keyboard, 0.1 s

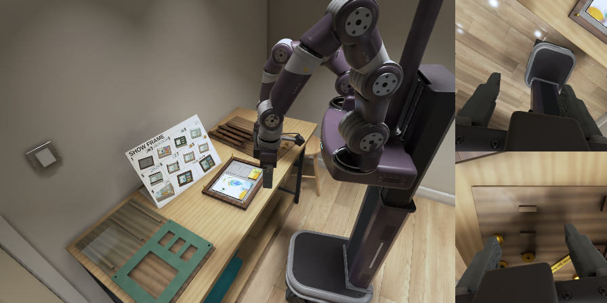R 128 783 1103, -1 100 0, -85 0 52, 85. L 82 549 588, -2 100 0, 18 0 98, 78. Base. Camera 870, -6 60 80, 100 9 0

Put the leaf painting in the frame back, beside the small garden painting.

R> d6 w17 e8
